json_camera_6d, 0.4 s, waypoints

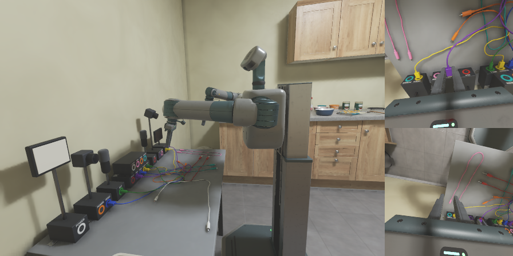R 89 -36 1511, -21 95 24, -17 21 -96, 31. L -178 126 1342, -20 95 24, -19 20 -96, 19. Base. Camera 1301, -6 -98 -20
{"right": {"position": [0.089, -0.036, 1.511], "rotation": [0.962, 0.247, -0.112, -0.166, 0.209, -0.964], "gripper": 0.031}, "left": {"position": [-0.178, 0.126, 1.342], "rotation": [0.963, 0.233, -0.137, -0.186, 0.203, -0.961], "gripper": 0.019}, "base": [0.000, 0.000, 0.000]}

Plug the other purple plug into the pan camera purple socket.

{"right": {"position": [0.088, -0.036, 1.510], "rotation": [0.965, 0.242, -0.104, -0.157, 0.211, -0.965], "gripper": 0.031}, "left": {"position": [-0.201, 0.194, 1.379], "rotation": [0.956, 0.250, -0.152, -0.206, 0.209, -0.956], "gripper": 0.000}, "base": [0.000, 0.000, 0.000]}
